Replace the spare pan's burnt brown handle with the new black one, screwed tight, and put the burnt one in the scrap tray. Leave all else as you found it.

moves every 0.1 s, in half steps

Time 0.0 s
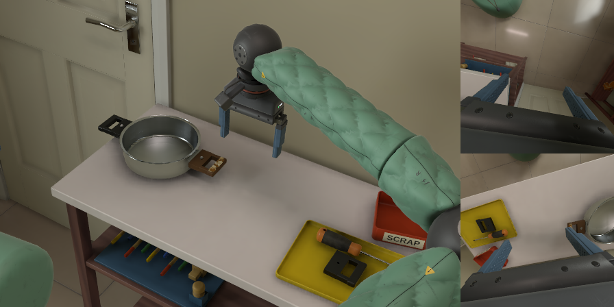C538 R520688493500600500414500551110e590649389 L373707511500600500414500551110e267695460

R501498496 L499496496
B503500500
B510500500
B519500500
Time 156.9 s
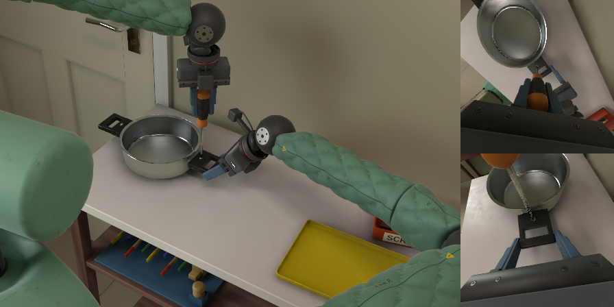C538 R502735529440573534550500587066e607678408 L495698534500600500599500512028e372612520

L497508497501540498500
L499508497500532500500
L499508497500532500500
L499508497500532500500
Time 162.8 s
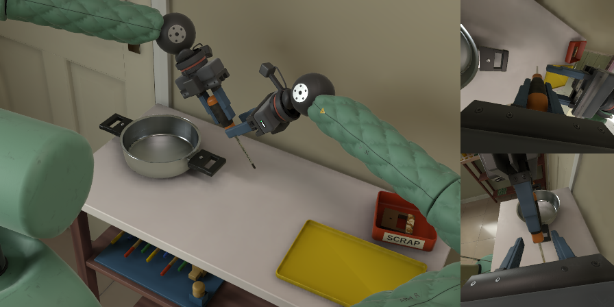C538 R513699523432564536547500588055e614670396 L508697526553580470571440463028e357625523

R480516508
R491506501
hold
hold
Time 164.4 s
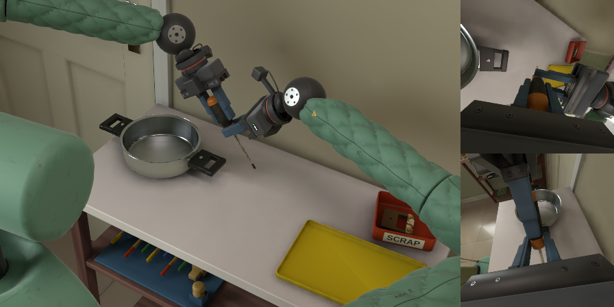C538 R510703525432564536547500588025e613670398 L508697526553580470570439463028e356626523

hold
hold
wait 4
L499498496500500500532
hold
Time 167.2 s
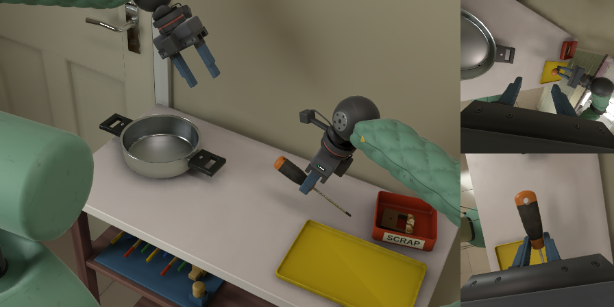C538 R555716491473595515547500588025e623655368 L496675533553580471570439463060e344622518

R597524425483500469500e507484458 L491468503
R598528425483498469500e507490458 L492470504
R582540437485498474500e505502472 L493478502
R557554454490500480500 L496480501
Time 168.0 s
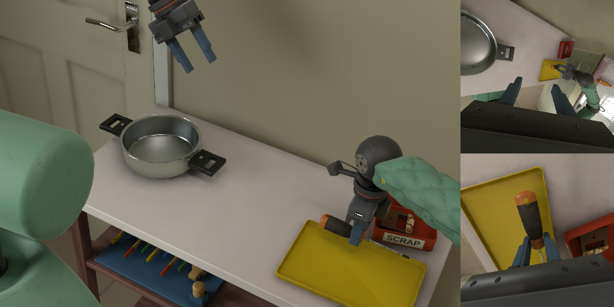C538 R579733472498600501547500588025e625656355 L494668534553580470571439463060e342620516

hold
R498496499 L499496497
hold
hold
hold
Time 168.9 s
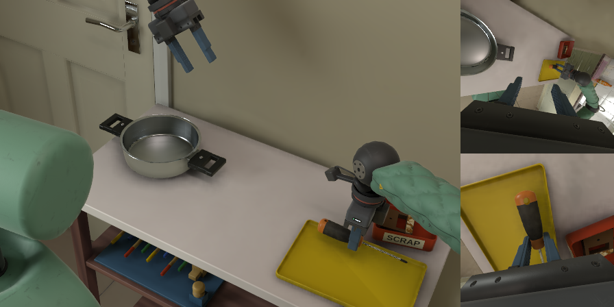C538 R579737472499600501547500588025e626658356 L494667534553580470570439463060e342620516

R498536499
R498528499
R499516497e496502518
R499504497e497500516
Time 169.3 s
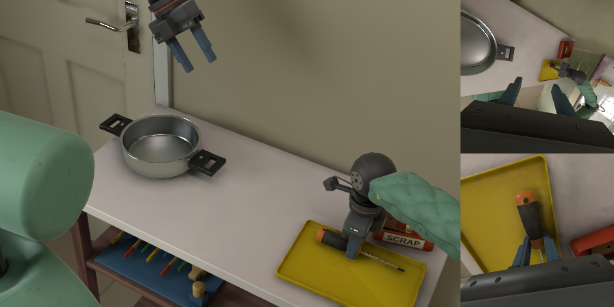C538 R579743472499600501547500588025e625660357 L494668534553580470571439463060e342620516

hold
hold
hold
R500498500500502500510
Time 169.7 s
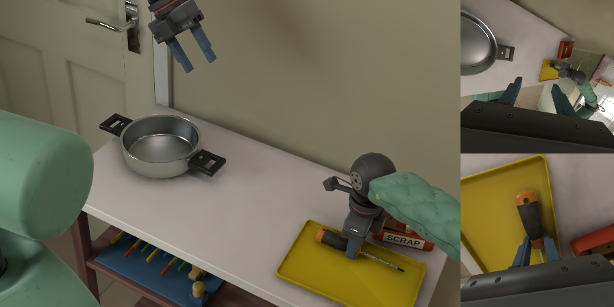C538 R579743472499600501547500588025e625660357 L494667534553580470570439463060e342620516

R498496499500502500508
R499496497
hold
R499494497
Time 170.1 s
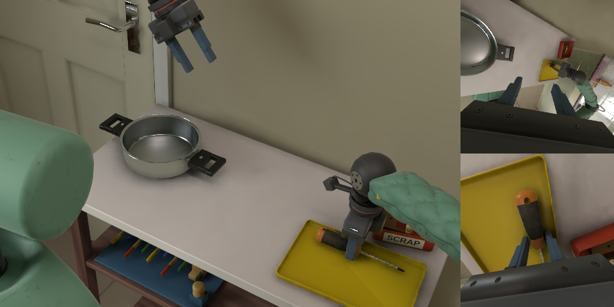C538 R579742472499600501548500588033e626660357 L494667534553580470570439463060e342620516

R498480499
R500458500
R499424497
R499398497e496464501
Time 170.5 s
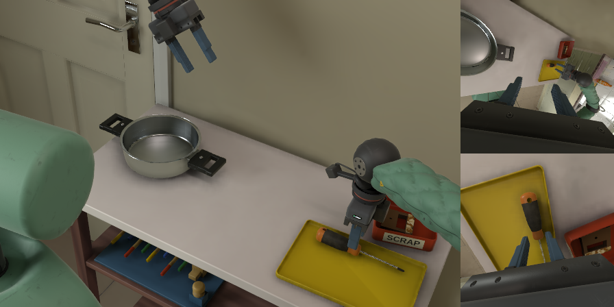C538 R579731472499600501548500588033e625657355 L494667534553580470571439463060e342620516

R498394499e494460504
R498406499e494466506
R498432499
R499458497
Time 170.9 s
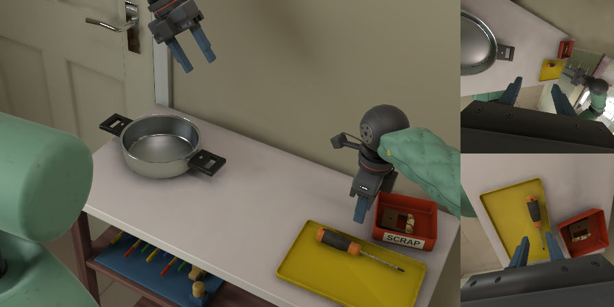C538 R579714472499600501548499588033e625649354 L494667534553580470570439463060e342620516

R501480498
R501492498
hold
hold
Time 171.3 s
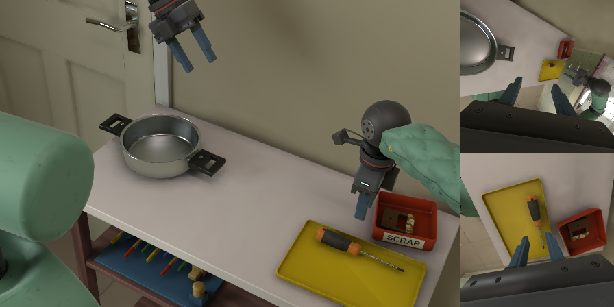C538 R579712472499600501548500588033e624648354 L494667534553580470570439463060e342620516

hold
hold
hold
hold
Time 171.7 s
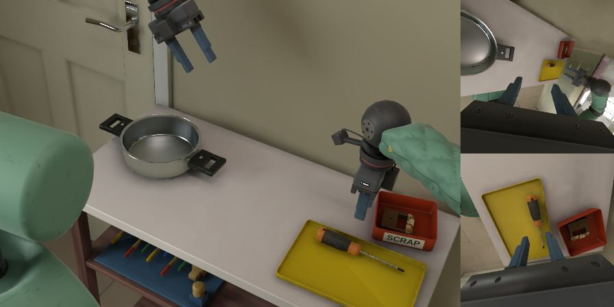C538 R579712472499600501548500588033e624648354 L494667534553580470570439463060e342620516

done
